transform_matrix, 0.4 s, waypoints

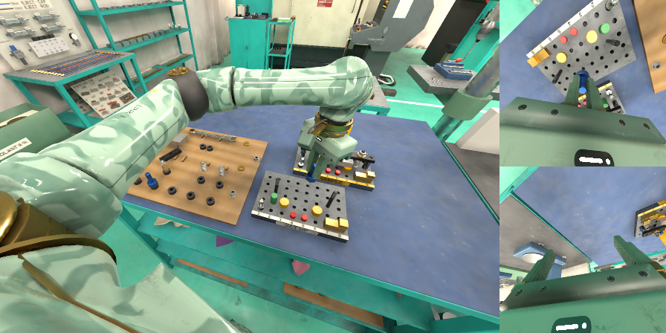R 533 -305 1059, 48 0 -88, 0 100 0, 110. L 511 77 991, -1 1 -100, 50 87 0, 13. Base. Camera 155 43 1325, 59 38 -71, 54 -84 0
right matrix: -0.875 0.002 0.484 0.533 0.004 1.000 0.003 -0.305 -0.484 0.005 -0.875 1.059; gripper: 0.110
left matrix: -0.868 0.496 -0.010 0.511 0.496 0.868 0.007 0.077 0.012 0.001 -1.000 0.991; gripper: 0.013
base: 0.000 0.000 0.000

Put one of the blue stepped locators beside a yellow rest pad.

right matrix: -0.875 0.001 0.484 0.533 0.004 1.000 0.004 -0.305 -0.484 0.006 -0.875 1.059
left matrix: -0.868 0.496 0.003 0.531 0.496 0.868 0.001 0.047 -0.002 0.002 -1.000 0.937; gripper: 0.000
